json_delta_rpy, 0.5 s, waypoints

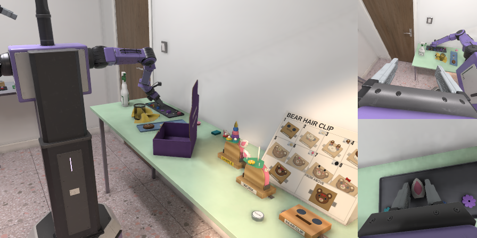R 329 -744 23, 3 -61 -79, -100 -4 -1, 38. L 437 111 638, 17 -87 -47, -98 -12 -15, 94. Base. Camera -1508 193 647, 81 -48 -34, -51 -86 0

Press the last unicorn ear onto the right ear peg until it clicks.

{"right": {"position": {"x": -0.8, "y": 0.5, "z": 4.2}, "rotation": {"roll": 0.0, "pitch": 0.0, "yaw": -2.3}, "grip": 0.31}, "left": {"position": {"x": 0.0, "y": 0.1, "z": 0.0}}}
